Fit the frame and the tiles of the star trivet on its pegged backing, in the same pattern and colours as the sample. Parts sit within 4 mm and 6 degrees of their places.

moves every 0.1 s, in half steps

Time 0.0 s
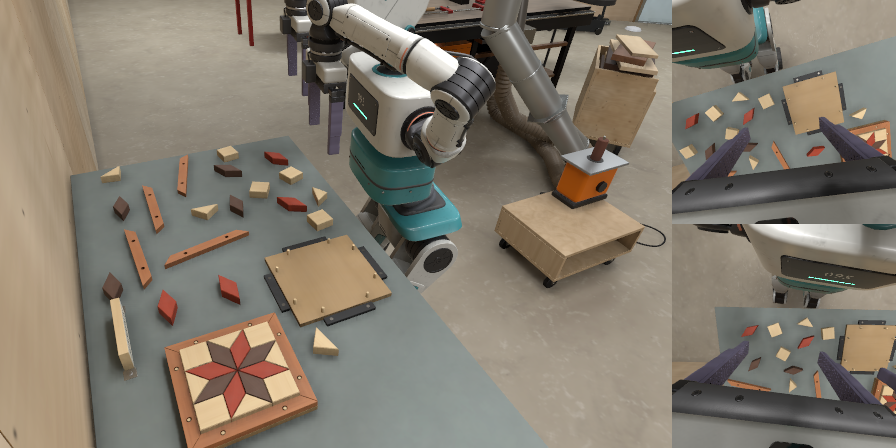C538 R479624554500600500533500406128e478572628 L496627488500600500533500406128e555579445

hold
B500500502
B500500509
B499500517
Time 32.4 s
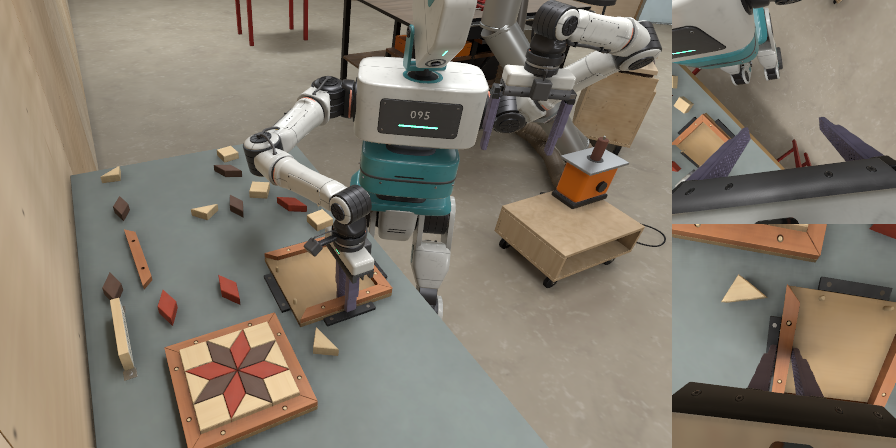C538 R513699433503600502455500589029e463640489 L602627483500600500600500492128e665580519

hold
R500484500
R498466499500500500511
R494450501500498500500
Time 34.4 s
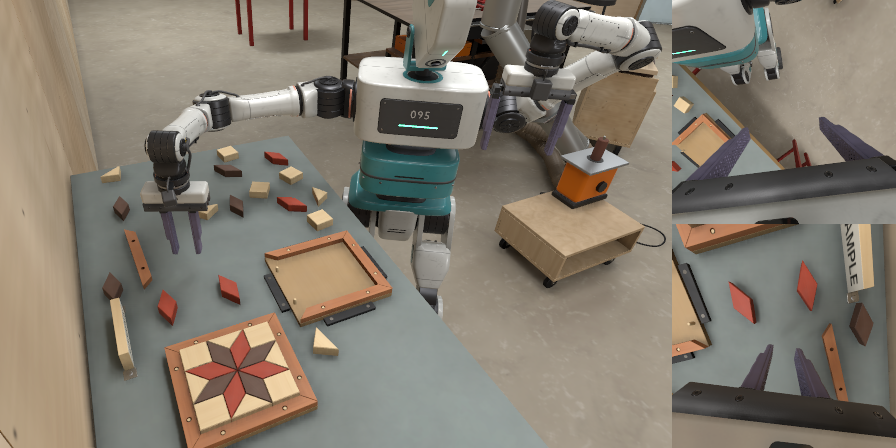C538 R418687458501600501401501488040e426635530 L602627483500600500600500492128e665580519

R378500533499452502500
R384500531499454502500
R393502528499458502500
R416508521499468502500
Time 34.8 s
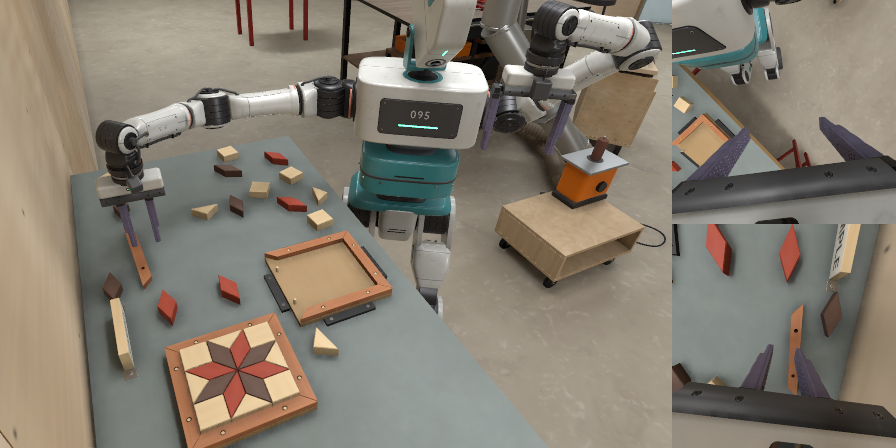C538 R393687465501600500410501457040e425634531 L602627483500600500600500492128e665580519

R442516513501478503500
R471518505501488503500
R491516499501494503500
hold
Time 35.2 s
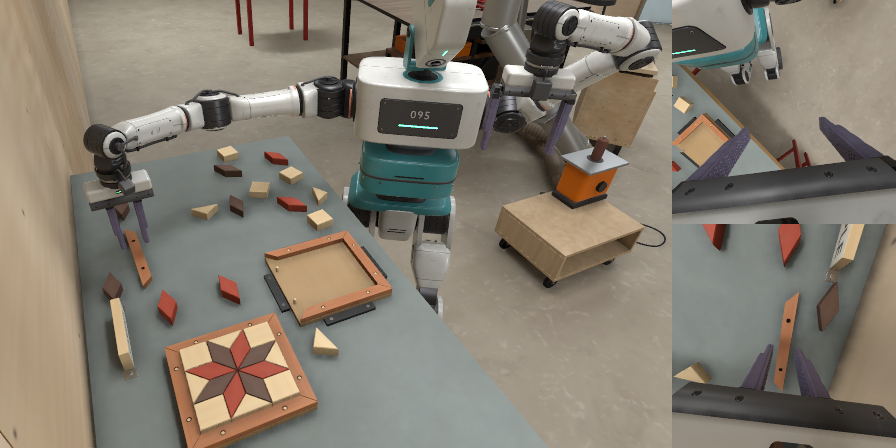C538 R387691466500600500414501450040e426634529 L602627483500600500600500492128e665580519

hold
R500500500
hold
R500504500
R500516500
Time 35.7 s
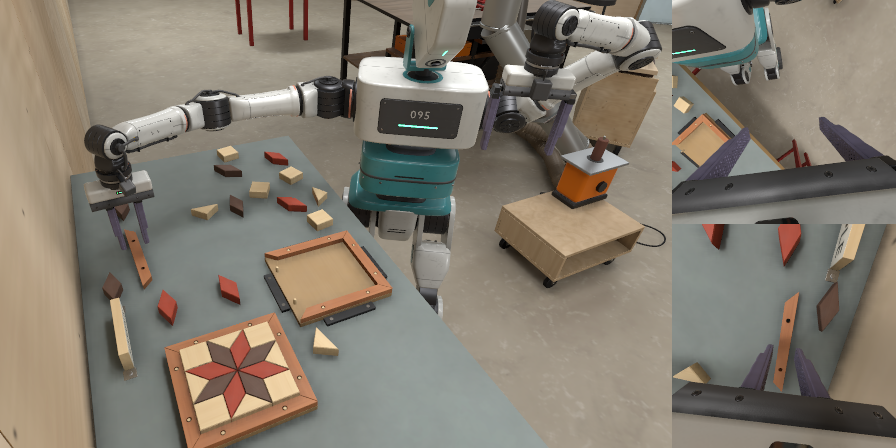C538 R387691466500600500414500450040e426634529 L602627483500600500600500492128e665580519

R498530499498502499500
R497538501
R499538502
R500530500
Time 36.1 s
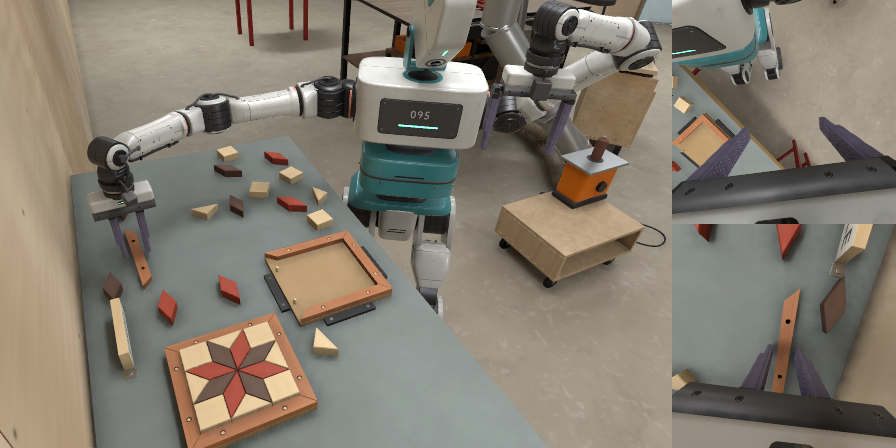C538 R387699466500600500413500450040e425637530 L602627483500600500600500492128e665580519

R500520500
R500510500
hold
R500500500
R500500500500500500473
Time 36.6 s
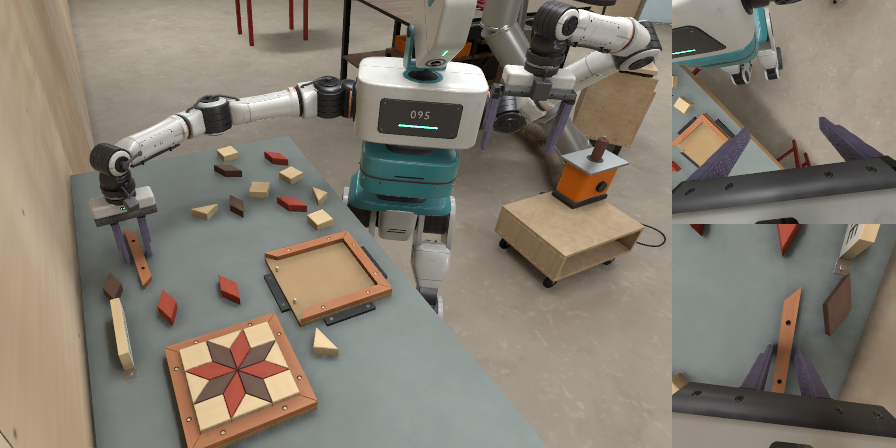C538 R387702466500600500413500450040e425638531 L602627483500600500600500492128e665580519

hold
hold
hold
hold
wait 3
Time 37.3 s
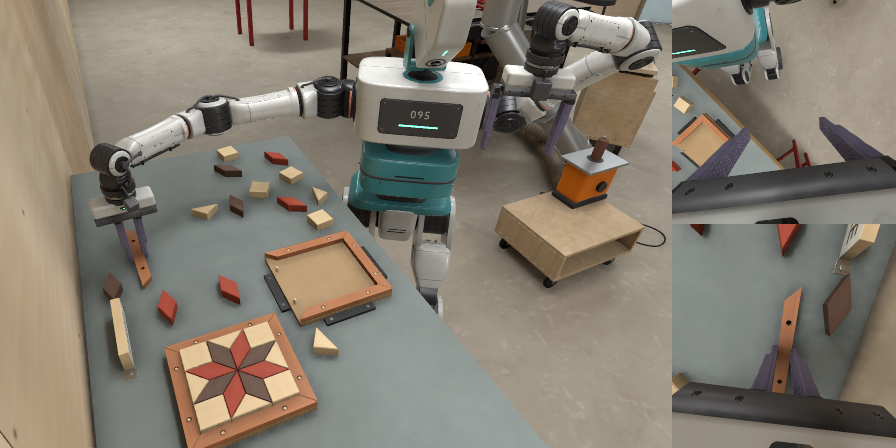C538 R387702466500600500413500450023e425638531 L602627483500600500600500492128e665580519

R500484500
R500464500
R500438500
R506422499
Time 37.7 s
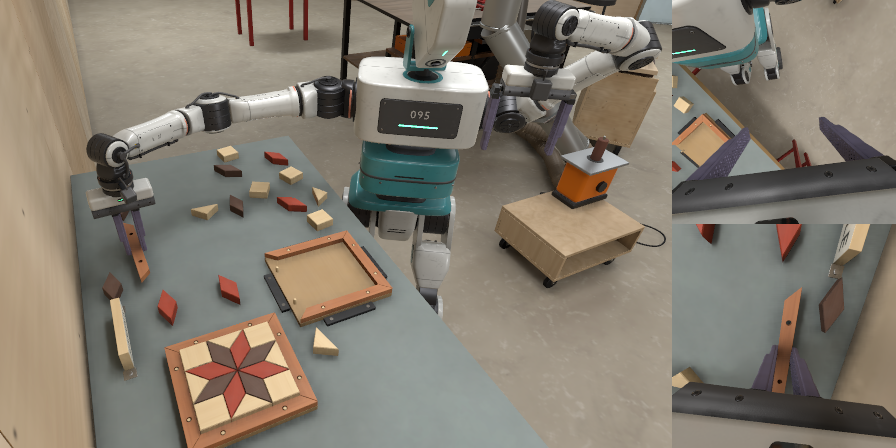C538 R387694466500600499413500450023e425635530 L602627483500600500600500492128e665580519

R522434495
R541458490e497484508
R570480482e495492516
R596494478500502500500
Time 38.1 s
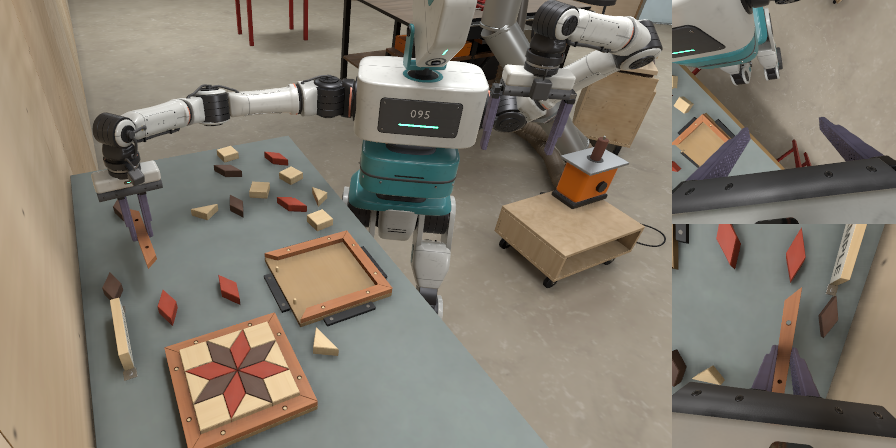C538 R396683464500600499413500450023e425632532 L602627483500600500600500492128e665579519

R614500472
R622500470501502498500
R626500468
R629500467499504497500
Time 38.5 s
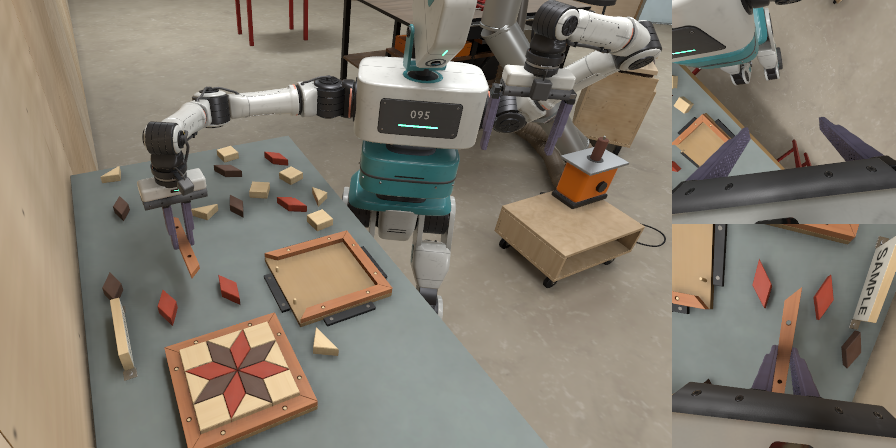C538 R423683457499600500413499452023e425633530 L602627483500600500600500492128e665580519

R628500469
R625500469
R626500468501502498500
R625502469e533496440
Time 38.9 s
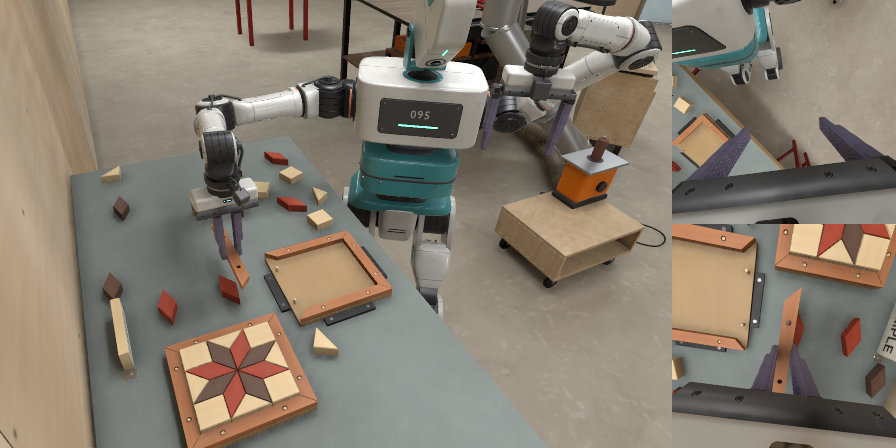C538 R451683450500600500411500454023e430634520 L602627483500600500600500492128e665580519

R620506471499502497500e533498443
R608512473498502499500e536504447
R584532479e530510460
R557548484
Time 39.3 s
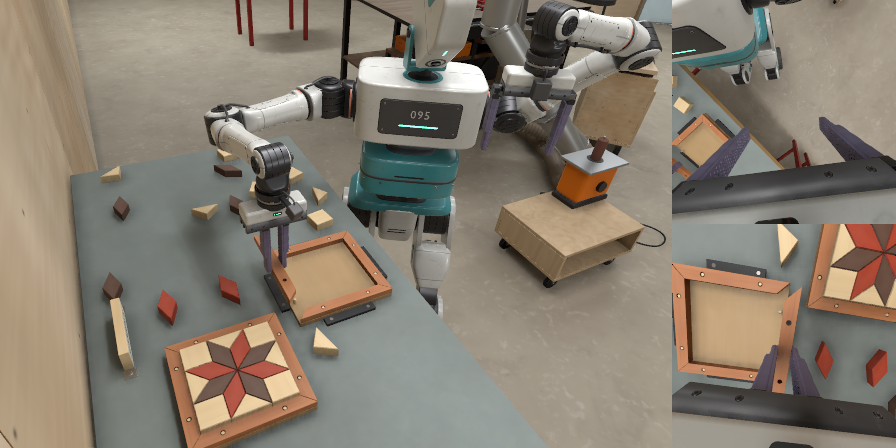C538 R474687445499600500411499455023e438635509 L602627483500600500600500492128e665580519

R529544492499502497500
R508532498
R500516500
R500506500
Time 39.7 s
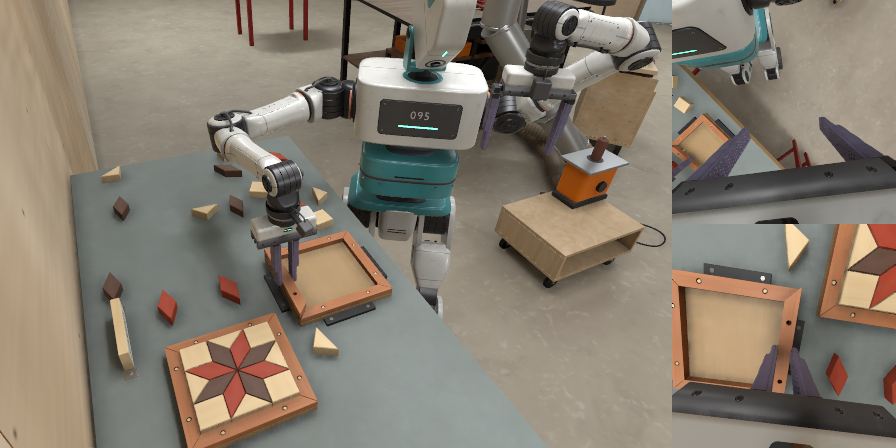C538 R478694444500600500410500455023e439638507 L602627483500600500600500492128e664580519

hold
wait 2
R497500501
R497502501
R499506502
